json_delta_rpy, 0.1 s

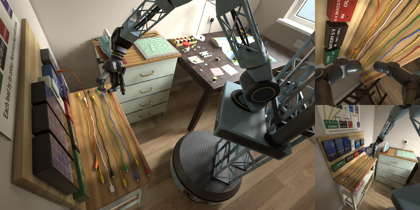R 742 251 943, 2 66 -75, -8 -75 -66, 22, tips 0 -24 157, 30 123 158, 0 22 160, -30 123 159. Base. Camera 335 702 1519, 18 -64 -75, -92 -37 10

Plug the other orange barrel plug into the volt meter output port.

{"arm": {"position": {"x": -12.4, "y": 6.6, "z": -7.5}, "rotation": {"roll": -0.5, "pitch": 3.3, "yaw": -2.5}}}
